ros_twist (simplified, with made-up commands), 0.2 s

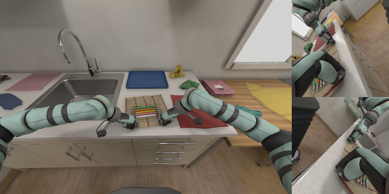R 420 -102 921, 0 0 -100, -1 100 0, 0, tips 11 40 100, 15 47 104, 3 48 103. L 398 76 921, 0 -1 -100, -28 96 0, 0, tips 11 -41 100, 14 -47 104, 3 -47 103. Base. Head 0 35. Camera 153 0 1363, 73 0 -68, 0 -100 0

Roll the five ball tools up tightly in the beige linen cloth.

right_twist: {linear: {x: 0.000, y: 0.009, z: 0.001}, angular: {x: 0.00, y: 0.00, z: 0.00}}
right_gripper: {position: 0.000}
right_thumb: {thumb_x: 0.002, thumb_y: 0.004, thumb_z: -0.005}
right_index: {index_x: 0.003, index_y: -0.011, index_z: -0.003}
right_middle: {middle_x: 0.000, middle_y: -0.006, middle_z: -0.005}
left_twist: {linear: {x: 0.003, y: -0.007, z: -0.003}, angular: {x: 0.00, y: 0.00, z: 0.00}}
left_gripper: {position: 0.000}
left_thumb: {thumb_x: 0.000, thumb_y: 0.000, thumb_z: 0.000}
left_index: {index_x: -0.004, index_y: 0.009, index_z: -0.003}
left_middle: {middle_x: 0.000, middle_y: 0.000, middle_z: 0.000}
cmd_vel: {linear: {x: 0.000, y: 0.000}, angular: {z: 0.00}}
head: {pan: 0.00, tilt: 0.00}
